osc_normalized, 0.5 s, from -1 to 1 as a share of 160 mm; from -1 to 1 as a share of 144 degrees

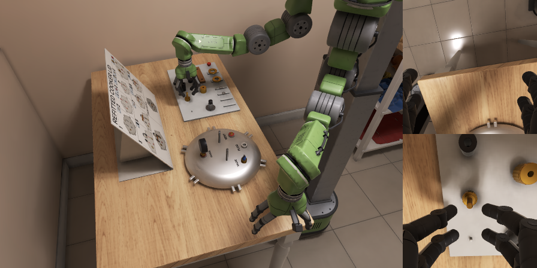R 529 -202 847, 0 0 -100, -99 -11 0, 30, tips 18 -23 147, 18 23 146, -18 23 146, -18 -23 146. L 356 552 938, 0 -1 -100, 100 -8 0, 126, tips 18 74 147, 18 -74 147, -18 -74 147, -18 74 147. Base. Camera 613 937 1730, -8 -69 -72, -99 15 -3

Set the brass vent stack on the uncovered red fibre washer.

[-0.001, 0.001, -0.110, 0.000, 0.000, 0.000, 0.82, 0.001, 0.057, -0.016, 0.000, -0.067, -0.019, 0.000, -0.070, -0.019, 0.000, 0.064, -0.019, 0.000, 0.000, 0.000, 0.000, 0.000, 0.000, -1.00, 0.000, 0.000, 0.000, 0.000, 0.000, 0.000, 0.000, 0.000, 0.000, 0.000, 0.000, 0.000, 0.000, 0.000, 0.000]
